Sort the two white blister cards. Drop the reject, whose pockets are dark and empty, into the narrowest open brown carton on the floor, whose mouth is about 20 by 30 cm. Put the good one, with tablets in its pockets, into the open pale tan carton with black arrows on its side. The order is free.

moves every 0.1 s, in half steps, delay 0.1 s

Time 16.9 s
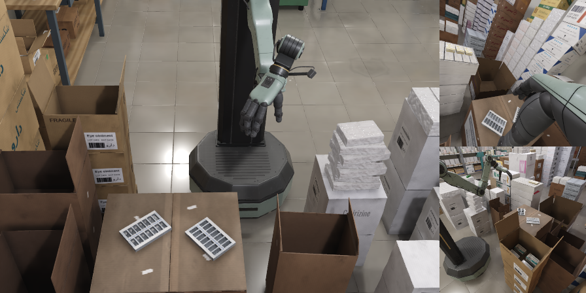C541 R546738553500599483429488431116t519487648i527625649m505626650r484626645e556755636

hold
Rt500498500i500503499m500501500
Rt500490496i500512494m500507496r500503498
Rt499481490i500522487m500517489r500512493
Rt501475484i500525481m500525482r500523485
Rt501479484i500520482m500524482r500524482
Rt501487488i500511488m500514488r500515487
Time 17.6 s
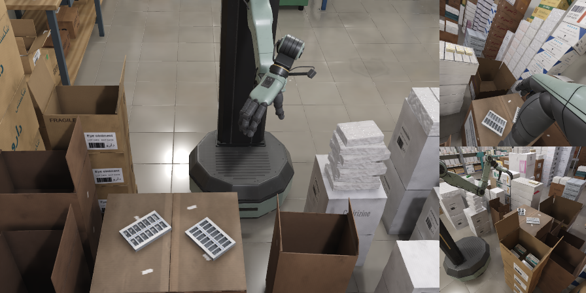C541 R546738553500599483429488431116t519469639i527644639m505641640r484638639e556755636

Rt499494493i500505494m500506493
Rt498498497r500505495
Rt499500499i500498501m500499501r500501499
R494504497499500499500t500504502i500494505m500495505r500496504
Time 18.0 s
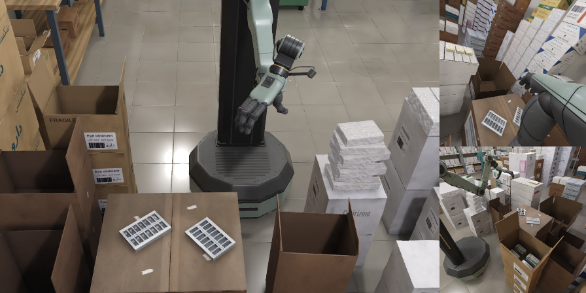C541 R546738553500599483429488431116t519456626i527655626m505656627r484653625e557755636

R486508491497500497500t501507507i500491508m500491508r500490509
R470518479493500495500t501510510i500490510m500489510r500489510
R451530466489500491500t500512509i500489509m500489509r500488509
R436538458486502488500t500512508i500489509m500489509r500489508
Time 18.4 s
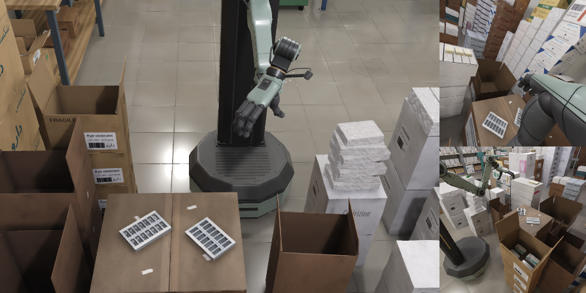C541 R543739550502598481429488431116t520463633i527647634m505648635r484646632e554756636

R427542452485502486500t500509505i500488508m500489508r500489508
R423546448485502486500i500492505m500493505r500496503
R423544448485502486500t500503501i500495503m500495503r500496503
R422546449487502485500t500502501i500497502m500496502r500498501
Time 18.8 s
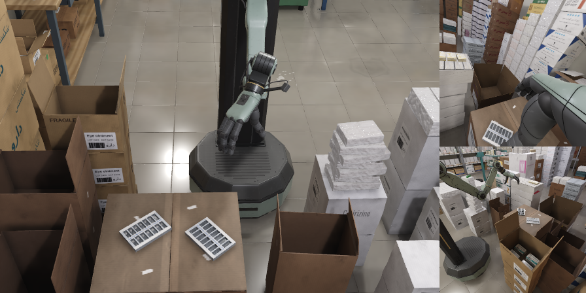C541 R528749539511595471427488433116t520475641i527633644m505635645r484634641e542760640

R420546451489500485500t500504503
R425544452491500487500t500503502i500498501
R431540457492502488500t500508502i500492503m500496501
R446532468495502491500t500501500i500499500m500501500
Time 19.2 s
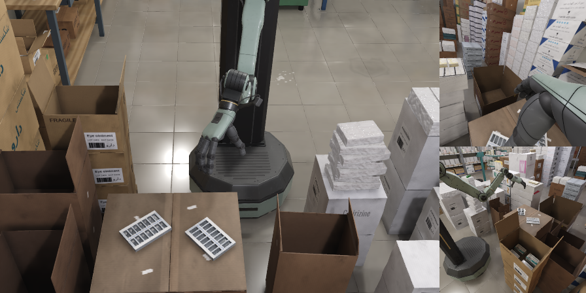C541 R511759528521591465426492433116t520479643i527631646m505631647r484632642e532760640

R466518480496500496500t500501500m500501500
R482508489497500497500t500507502i500498500m500499500
Rt500498500i500502499m500501500
Rt500499500i500501500m500499500
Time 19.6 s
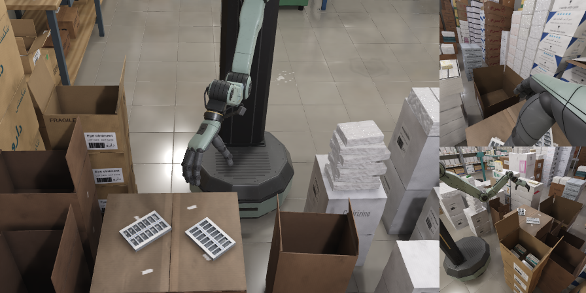C541 R503763523526589463425494434116t520484644i527628647m505631647r484632642e527758640

Rt500503501i500499501m500498500
Rt500499500i500502500m500501500
R500502500t500498500
R500508500m500502500e501510501
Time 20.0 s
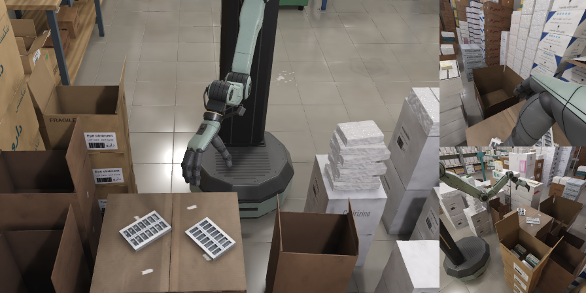C541 R503764523526589463425494434116t520486646i527628647m505629647r484632642e527758640

R500518500e500520500
R500526500e500528500
R500532500e500532500
R500538500e501538501
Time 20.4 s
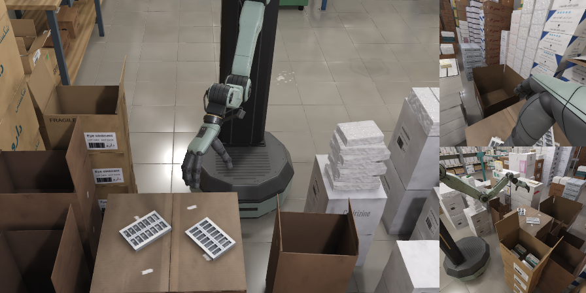C541 R503767523526589463425494434116t519482645i527631646m505631647r484632642e527762640

R500546500e503544503
R500552500e501546504
R500546500e503544503
R500540500e500542500
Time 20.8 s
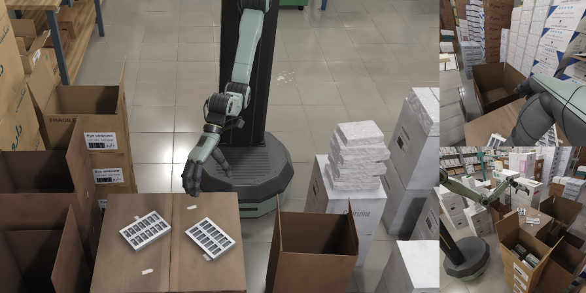C541 R503778523526589463425494434116t519482645i527631646m505631647r484632642e527771640

R500540500e500542500
R500542500e501542501
R500538500e500540500
R500538500e500540500
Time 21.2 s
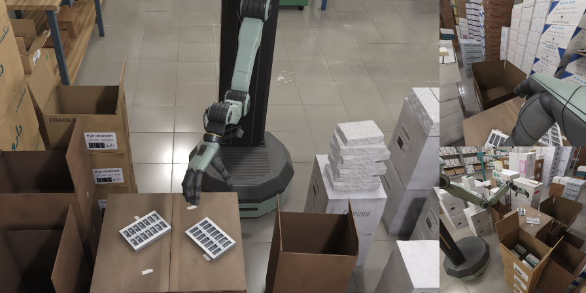C541 R503787523526589463425494434116t519482645i527631646m505631647r484632642e527780641

R500542500e501542501
R500542500e501542501
R501542499e501542501
R501538499e500540500
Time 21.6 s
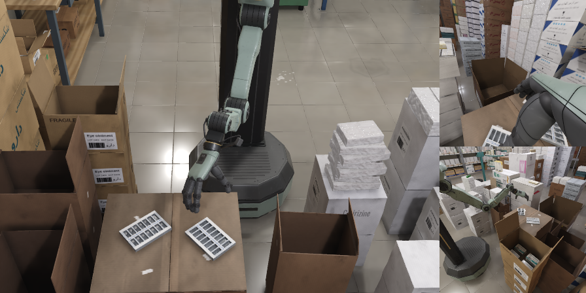C541 R503796523526589463425494434116t519482645i527631646m505631647r484632642e527789641

R500536500e500540500
R500538500e500542500
R500544500e501544501
R500544500e501544501
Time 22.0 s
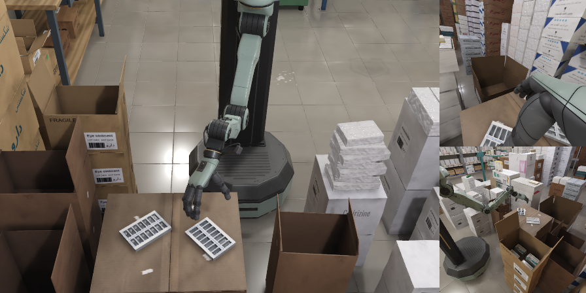C541 R503805522526589462425494434116t519482645i527631646m505631647r484632642e527799640

R500544500e501544501
R500542500e501544501
R500540500e500542500
R500540500e501542501
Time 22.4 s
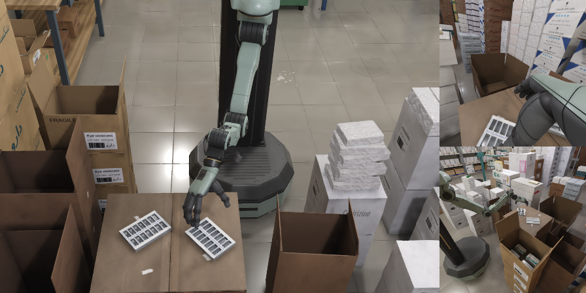C541 R503815522526589463425494434116t519482645i527631646m505631647r484632642e527808640

R500540500e501542501
R501542501e501542501
R500540500e501542501
R500540500e500542500
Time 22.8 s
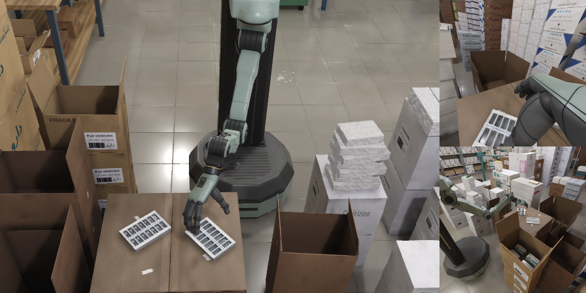C541 R503824523526589463425494434116t519482645i527631646m505631647r484632642e527817640

R500540500e500542500
R500536500e500540500
R500530500e500538497
R500522500e500530497
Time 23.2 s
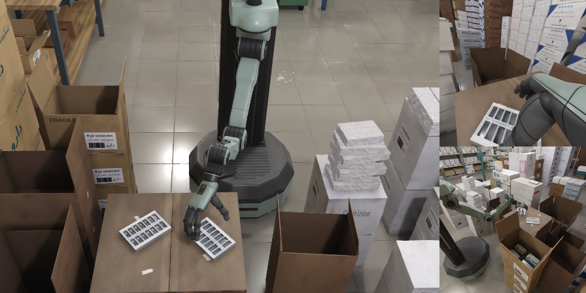C541 R503833523526589463425494434116t519482645i527631646m505631647r484632642e527827640

R500514500e500518500
hold
hold
hold
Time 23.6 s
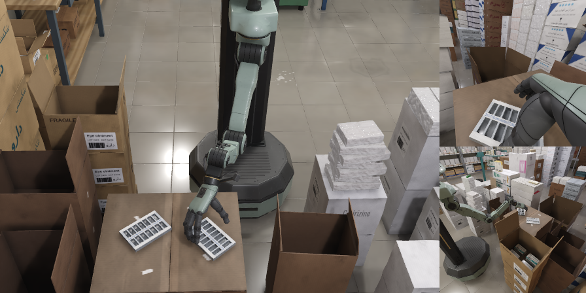C541 R503836522526589462425494434116t519482645i527631646m505631647r484632642e527831640

hold
hold
R500510500
R500520500
R500528500
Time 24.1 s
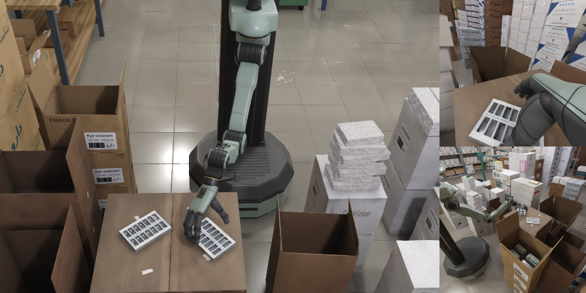C541 R503837523526589463425494434116t519482645i527631646m505631647r484632642e527831640

R500532497
R500528497500498500500
R500522500
hold
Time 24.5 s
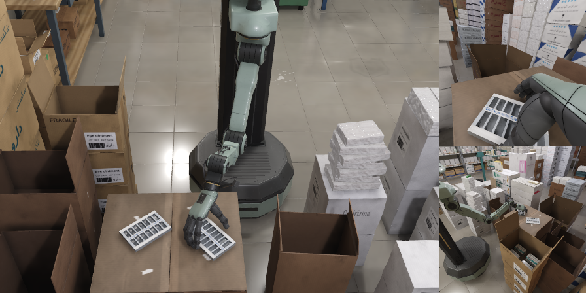C541 R503844522526589463426494433116t519482645i527631646m505631647r484632642e527833642

R500504500
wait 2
Rt500502501i500497502m500498501r500498501
Rt500506503i500493503m500494503r500495503
Rt500508503i500490503m500491502r500492503
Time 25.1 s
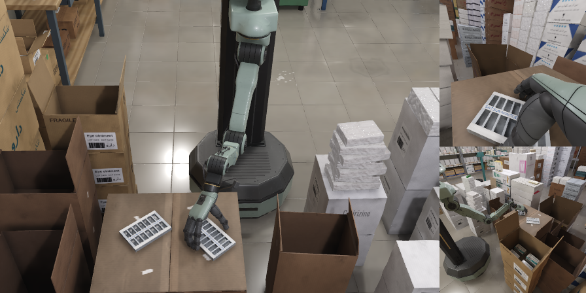C541 R503845522526589463426494433116t519482645i527631647m505631647r484632643e527833642

Rt500511503m500489502r500490502
Rt500504501i500497500m500496500r500494501
Rt500503500m500496500r500496500
Rt500503500i500503498m500497500r500495500
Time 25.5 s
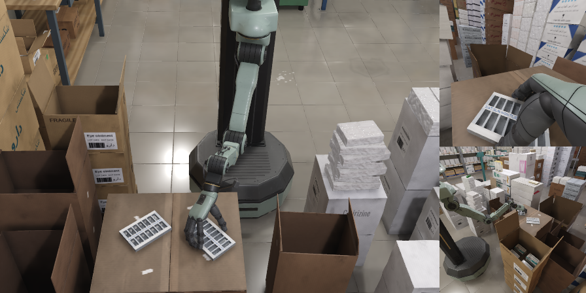C541 R503844522526589463426494433107t520492648i527616652m505620650r484623645e527833642

Ri500504498
Rt500502500i500504498m500499500
Ri500504498
Rt500506501i500507498m500499500r499496501
Rt500510502i500505499m500497500
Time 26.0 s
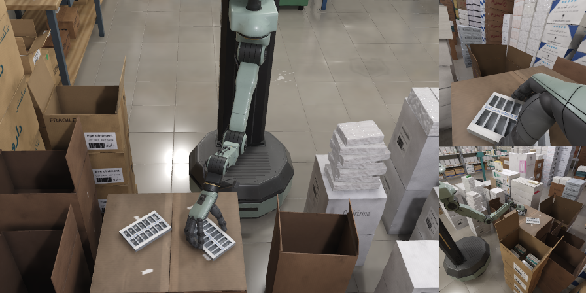C541 R503844522526589463426494433106t520493648i527615652m505619650r484620645e527833642

Rt500514502i500502499m500496500
Rm500494501
R500502500t499510501i500499500
R500494500r500496501
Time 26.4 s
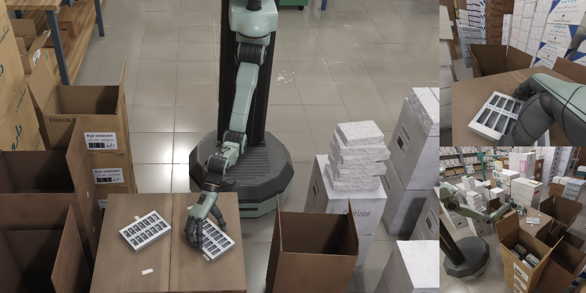C541 R503844522526589463426493433103t521497649i527617651m505621650r484620645e527833642

R500480500t498508501m501492500
R503458500m501493500r500497501
R510440502t498508501i500501500
R517434504
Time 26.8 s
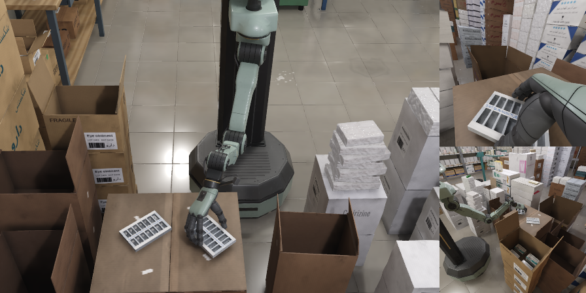C541 R503838522526589463426494433104t520496649i527617651m505620650r484620645e527832641

R521440505r500498500
R518456502
R513474502t498510501i500499500
R504488502
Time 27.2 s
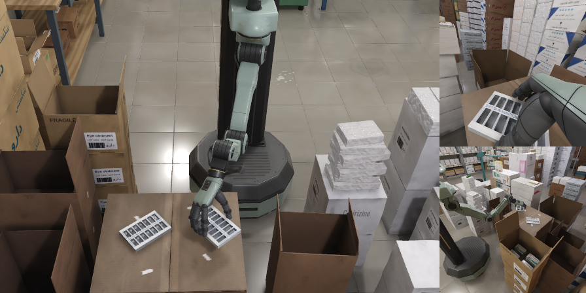C541 R507827523526589463426494433105t520496649i527618651m505620650r484620645e528828637

Rr501497501
hold
hold
R513498502499498501500t498507501i500501500m500495501r500498500
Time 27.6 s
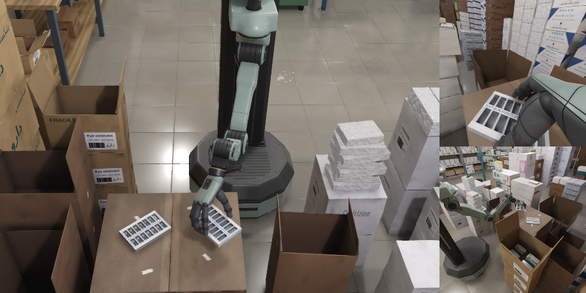C541 R508826523526589463426494433104t520496649i527617651m505620650r484620645e528828637

R531494504499494501500r500499500
R558490510499490501500m500494501
R580486514498486504500t498509501i500499500m501493500r500498500
R595484516498482504500t499510501
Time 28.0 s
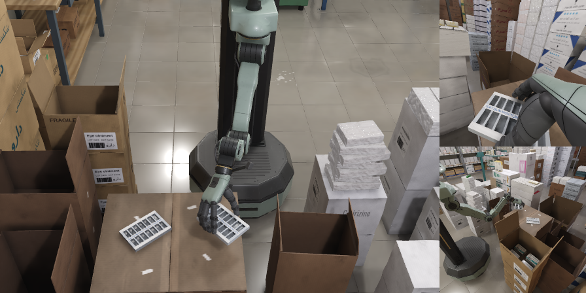C541 R517824525527589463430492429105t519496649i527618651m505620650r484620645e531829637

R602482518497480503500
R604484520497480503500r500497501
R605486518500480503500t499509501m500494500
R605486518500480503500t499507501i500501500m500495500
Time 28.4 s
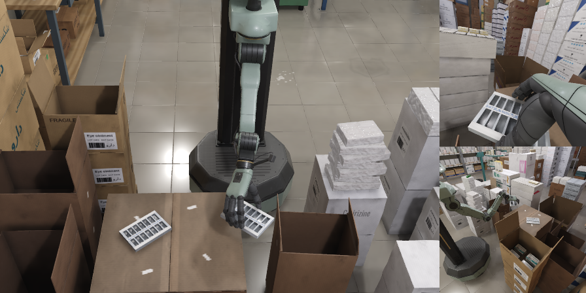C541 R540821529529589466441489420104t519496648i527617651m505621650r484620645e540832639

R605488521498478504500r500498500
R606492522497476503500t499506501i500501500
R606496522497476503500m501494501
R605502521498476504500t499508501m501493501
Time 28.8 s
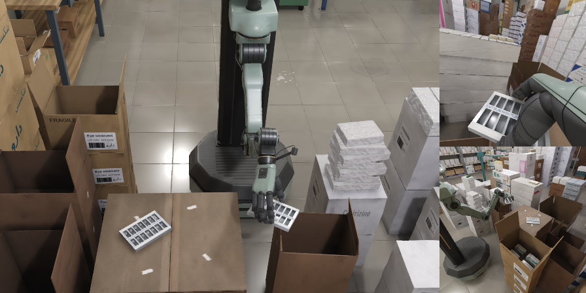C541 R564818534532590469456486412105t519496648i527619651m505620649r484620645e549833640

R604506522498476504500t499510502i500498501r500497501
R603516525497474506500
R599528526496474504500
R589548527496474504500t500510501r500498500
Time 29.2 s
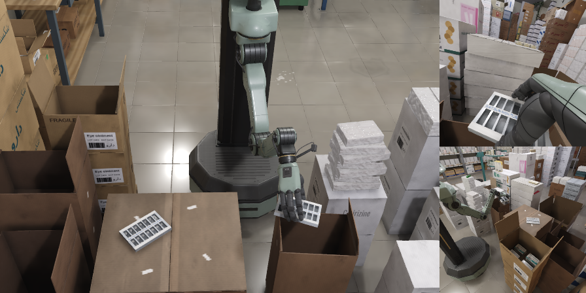C541 R587821539533591474474482405103t519496649i527616652m505620650r484620645e558835644

R579564528494474505500m500493500
R565580527494478505500
R554588524494482505500
R539584519496488504500
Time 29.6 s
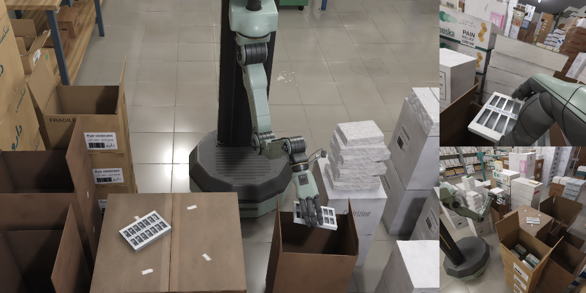C541 R604836545533591476492477403103t520496649i527615652m505620650r484620645e562842653

R523574514497494503500
R510556508499498501500
R501538501
R499516499
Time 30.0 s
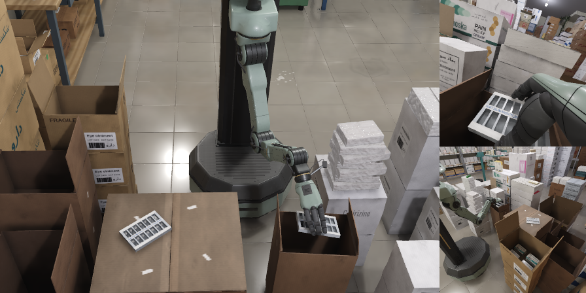C541 R608851548532591476497475403103t520496649i527615652m505620650r484620645e561847662

hold
hold
Rt499507501i500501500m500495501
R500496500t500502500m500498500r500499500
R500494500t500499500m500501500r500501500
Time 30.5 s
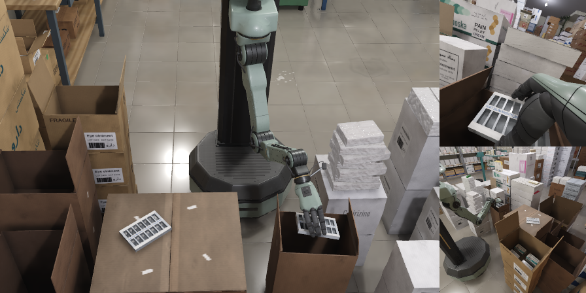C541 R608852547533591476497475403103t520496649i527616652m505621650r484620645e561848663

R500492500
Rt500499500i500501500m500501500r500501500
Rm500501500r500502500
Rt500497500i500503499m500503500r500504500
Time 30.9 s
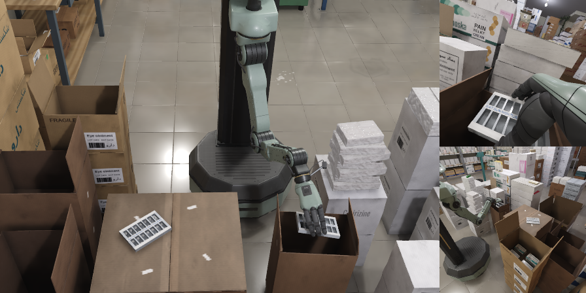C541 R608851547533591476497475403106t520494648i527617652m505622650r484621645e561848663

Rt500492499i500510496m500506499r500507499
Rt500489497i500510496m500509497r500509498
Rt500491496i500516493r500507498
Rt500494497i500507496
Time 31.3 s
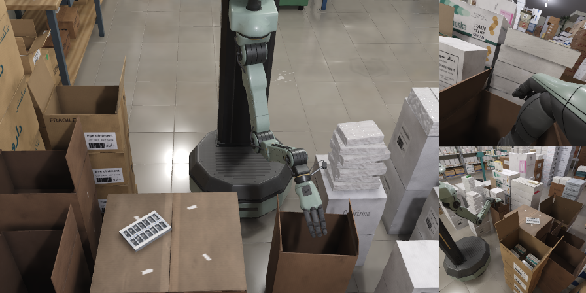C541 R608851547533591476497475403116t520485647i527621650m504629648r484630644e561848662

Rt500498499i500507497m501501500r500501499
Ri501505497
R500494500i501504498
R501482501
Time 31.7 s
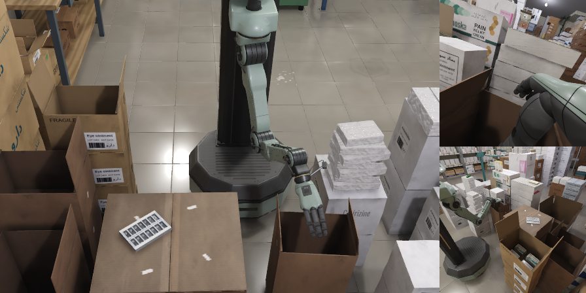C541 R608851547533591476497475403116t520482645i527630646m505631647r484632643e561848662

R496460498
R483438496499498501500
R464426492496496504500
R447422489493496507500
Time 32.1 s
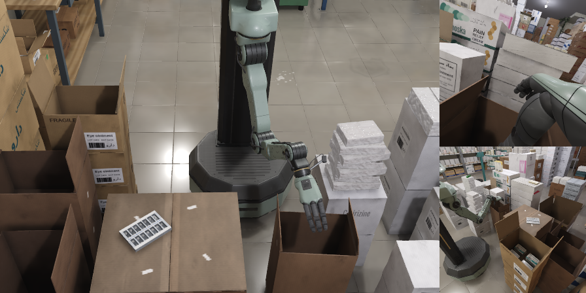C541 R605841547532591475498474403116t520482645i528631646m505631647r484632643e562846659

R434424487490494509500
R426430486488494511500
R420438486489494512500
R414444486489494515500
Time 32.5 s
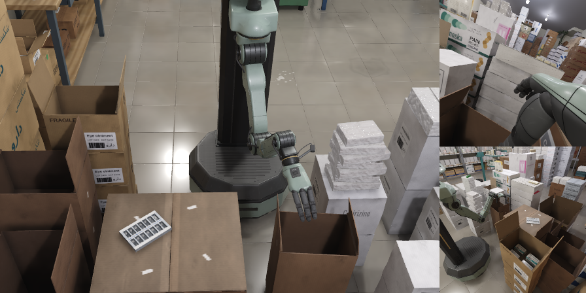C541 R590824544527591469504466406116t520482645i528631646m505631647r484632643e557842652

R410454487491494517500
R404464487491492517500
R402474486491492517500
R400486488492492518500
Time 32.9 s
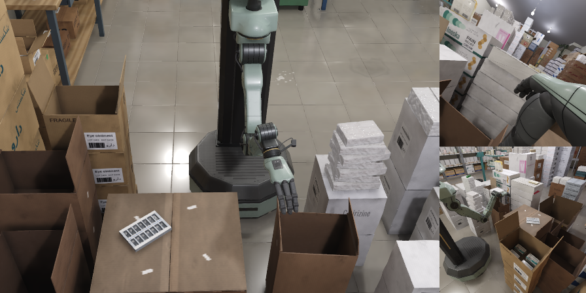C541 R569815541517591463514460409116t520482645i528631646m505631647r484632642e549839647

R400494488492492518500
R399500486493492519500
R397504488495494518500
R399506489496494517500
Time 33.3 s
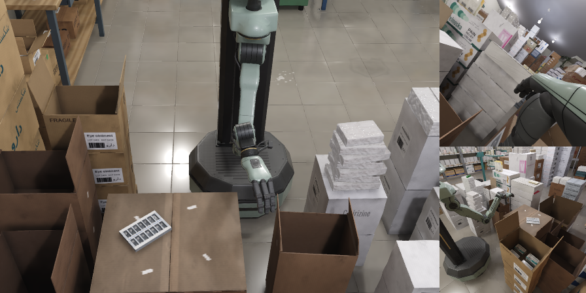C541 R546814538507591458526458413116t520482645i528631646m505631647r484632642e538837645

R399510489498492518500
R399512489499492517500
R397514490499492517500
R398516492500492518500
